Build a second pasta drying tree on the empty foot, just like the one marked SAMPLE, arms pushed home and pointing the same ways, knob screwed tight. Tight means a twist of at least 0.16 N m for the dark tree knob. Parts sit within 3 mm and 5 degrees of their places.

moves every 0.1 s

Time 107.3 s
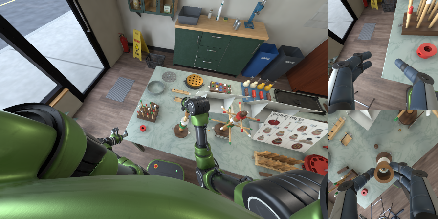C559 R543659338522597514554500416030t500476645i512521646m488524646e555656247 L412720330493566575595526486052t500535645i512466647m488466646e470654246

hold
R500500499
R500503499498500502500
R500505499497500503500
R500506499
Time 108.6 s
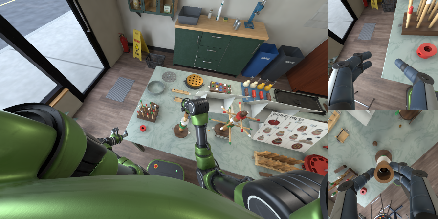C559 R543665339518598510554499416030t500476645i512521646m488524646e556656246 L412721329493566575595526486052t500535645i512466647m488466646e470654246

R500505499
R500505499
hold
hold
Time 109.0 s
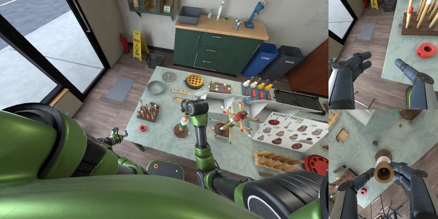C559 R543666339518598510554499416030t500476645i512521646m488524646e556656245 L412721330493566575595526486052t500535645i512466647m488466646e470654246

hold
R500501499
R500511499
R500522498
R501533498
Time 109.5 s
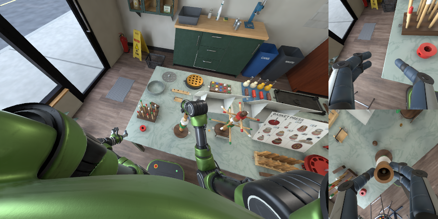C559 R543670339518598510554499416030t500476645i512521646m488524646e556656244 L412721329493566575595526486052t500535645i512466647m488466646e470654246

R501538498
R501534499
R500526498
R500514499
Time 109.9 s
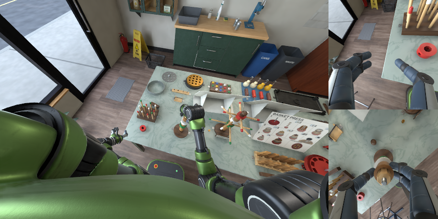C559 R543681339519598510554498416030t500476645i512521646m488524646e557657239 L412720330493566575595526486052t500535645i512466647m488466646e470654246

hold
R500502499
hold
hold
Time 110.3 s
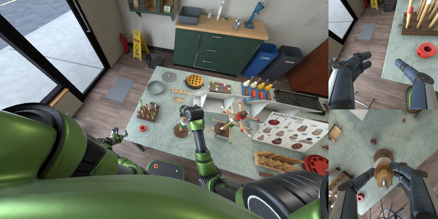C559 R543683339518598510554499416030t500476645i512521646m488524646e557657238 L412721330493566575595526486052t500535645i512466647m488466646e470654246

hold
Rt500513496i500489497m500487496
Rt500501500i500499500m500499500
R500500499t500499500i500501500m500501500
R500499498t500498500i500503500m500503500
R496493496t500497500i500504500m500503500
R492485493t500492500i500510500m500508500
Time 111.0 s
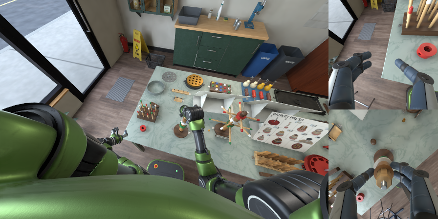C559 R543683338518598510554499416036t500473645i512525646m488527646e557657238 L412721330493566575595526486052t500535645i512466647m488466646e470654246

R487474490500499501500t500488500i500513500m500511500
R486466489499498502500
R496461490497491508500
R510461496495484513500
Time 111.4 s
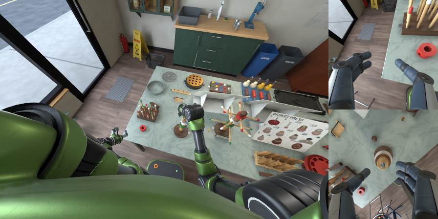C559 R539673336515598510556499417058t500461645i512536646m488537646e557657240 L413721330493566575595526486052t500535645i512466647m488466646e470654246

R525474512494476513500
R533493528495471510500
R535517542498471505500i500501501
R534535547501473501500
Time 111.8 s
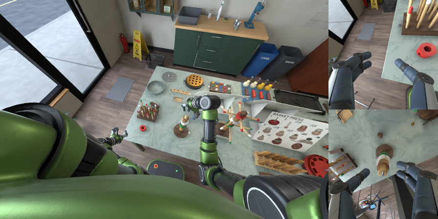C559 R547668343501600506578504438060t500461645i512538646m488538646e558655253 L412720330493566575595526486052t500535645i512466647m488466646e469654246

R531550545505477496500
R529559539510479492500
R528565533514480489500
R527569529518482488500
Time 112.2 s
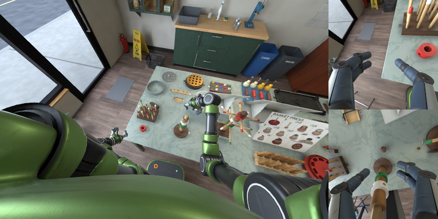C559 R558687357504599515592502461060t500461645i512538647m488538646e561654258 L412721329493566575595526486052t500535645i512466647m488466646e470654246

R524571528522483488500
R521572528526484488500
R518568524529484489500
R515563517529483491500
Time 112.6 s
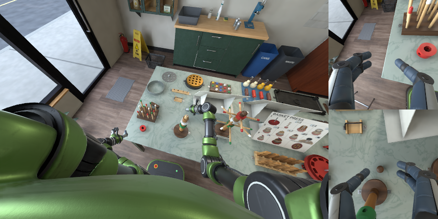C559 R565710368511590542598497480060t500461645i512538647m488538646e562654256 L412720329493566575595526486052t500535645i512466647m488466646e469654246

R509553499526479495500
R503544483522473498500
R495532471520469502500
R488523468518469506500
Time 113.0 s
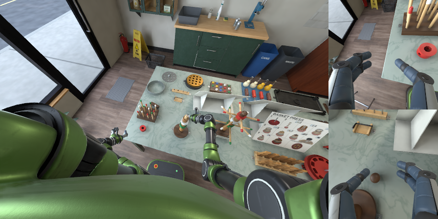C559 R567726366498575566600496507060t500461645i512538647m488538646e563655252 L412720329493566575595526486052t500535645i512466647m488466646e470654246

R486520476515476507500
R488519487510484506500
R493515496505492503500
hold
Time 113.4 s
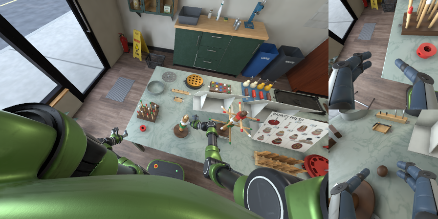C559 R562733360478564573596500529060t500461645i512538647m488538646e565655254 L412720330493566575595527486052t500535645i512466647m488466646e469654246

hold
hold
hold
R498507501t500503500i500498499m500498500
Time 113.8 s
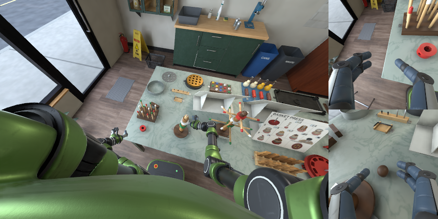C559 R562733360477564573595500530060t500461645i512538647m488538646e565654255 L412720329493566575595527486052t500535645i512466647m488466646e469654246

R497516504t500513498i500490498m500491499
R495526508t500503500i500497500m500498500
R495529510t500514498i500489499m500489499
R495526508t500496501i500502501m500501501
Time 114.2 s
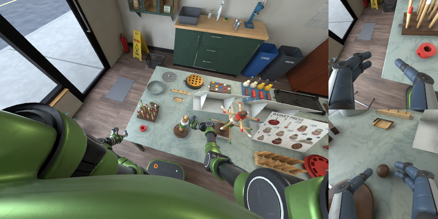C559 R561741363477564573595500530046t500469644i512532646m488532646e568652263 L412720330493566575595527486052t500535645i512466647m488466646e469654246

R496521505500499500500t500496501
R497512502
Ri500502500
hold
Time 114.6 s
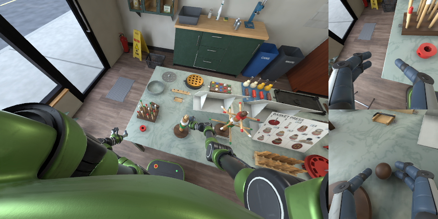C559 R560746364476564573595500531051t500466645i512534647m488533647e570648272 L412720329493566575595527486052t500535645i512466647m488466646e469654246

hold
hold
hold
hold
Rt500504500i500496500m500496500
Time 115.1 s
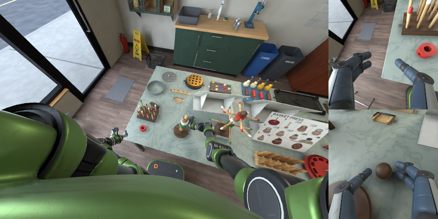C559 R560746364476564573595500531051t500465645i512534647m488533647e570648272 L412720329493566575595526486052t500535645i512466647m488466646e469654246

Rt500505500i500495500m500495500
Ri500495500m500495500
Rt500505500i500495500m500495500
Rt500505500i500495500m500495500
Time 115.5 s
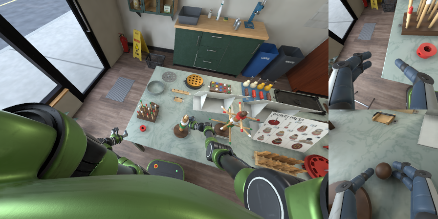C559 R560746364476564573595500531039t500471645i512528647m488528647e570648272 L412720329493566575595527486052t500535645i512466647m488466646e469654246

Rt500505500i500495500m500495500
Rt500505500i500495500m500495500
Rt500505500i500495500m500495500
Rt500499500i500495500m500499500
Rt500506498i500496499m500495498
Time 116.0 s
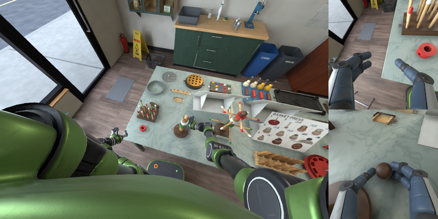C559 R560746364476564573595500531032t500475646i512523647m488524647e570648272 L412720329493566575595527486052t500535645i512466647m488466646e469654246

Rt500518494i500488496m500486496
Rt500523491i500485494m500484494
R500498499t500521492m500484495
R500490499i500484495m500483494
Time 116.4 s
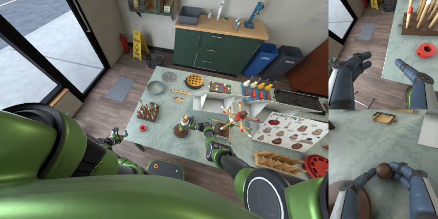C559 R560746364476564573595500531028t500477645i512522646m488523646e570648272 L412720329493566575595527486052t500535645i512466647m488466646e469654246

R501480499
R508466498
R515456497500499500500
R517456493
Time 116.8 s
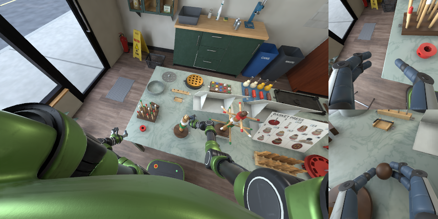C559 R562737364476564573595500531028t500477645i512522646m488523646e568652262 L412720329493566575595526486052t500535645i512466647m488466646e470654246

R514463491500500500500t500523491i500482494m500480494
R508477492501501500500t500525489i500480493m500478492
Rt500528487i500478491m500476491
hold
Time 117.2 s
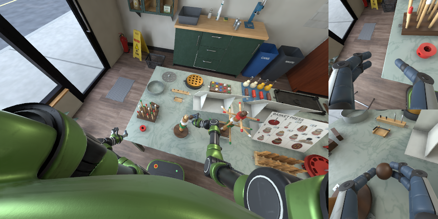C559 R565727362476564573595500531028t500478644i512522646m488523646e566654255 L412720329493566575595527486052t500535645i512466647m488466646e469654246

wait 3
Rt500522491i500482494m500480493
Rt500519493i500484495m500482494
R499500499
hold
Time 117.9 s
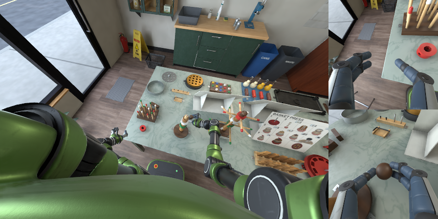C559 R565727362477564573595500531028t500477644i512522646m488523647e566655254 L412720329493566575595527486052t500535645i512466647m488466646e469654246

hold
hold
R492494505 L511501501500502497500t500504501i500496500m500495501
R485487511 L524503504501505495500t500513501i500487500m500487501
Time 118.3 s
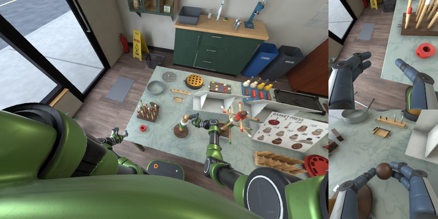C559 R564727363477564573595500531028t500477644i512522646m488523647e566655254 L414721330494566575596525485057t500537646i512464647m488464647e469654246

R483477517500501500500 L541505507501508491500t500514500i500486500m500486500
R489468519501502500500 L552507509502511489500
R508458517502503499500 L562508510501513486500
R528450513503504499500 L566511511501514485500
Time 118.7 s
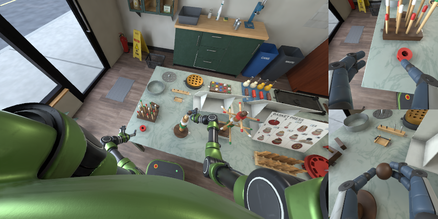C559 R563716369479564574596499528028t500477644i512522646m488523647e565655255 L432723333512565575596513474081t500549645i512452647m488452646e469654242

R545444508504505498500 L563515512501513486500
R553441504504506498500 L555521512501511488500
R557440502504507497500t500522491i500482493m500480493 L538525512501508491500
R559441501504508497500t500525490i500480493m500478492 L522527510
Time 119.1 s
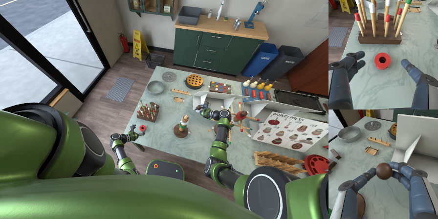C559 R580696371486561578598495521028t500477644i512522646m488523646e567655254 L450730337529562573593501462081t500550645i512452647m488452646e463654241

R561442500504509496500t500527488i500478492m500476491 L509520506
R561443500504510496500
R563444499505510497500i500478491
R564446497505511498500
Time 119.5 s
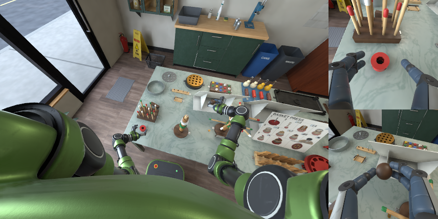C559 R602677370497557582599491510028t500478644i512522646m488523646e572654255 L451734338530561573592500462081t500550645i512452647m488452646e460655244

R567450493505512499500
R569454488505514500500
R570461481504515501500t500522492i500482494m500480493
R570467474504516503500t500519493i500484495m500482494
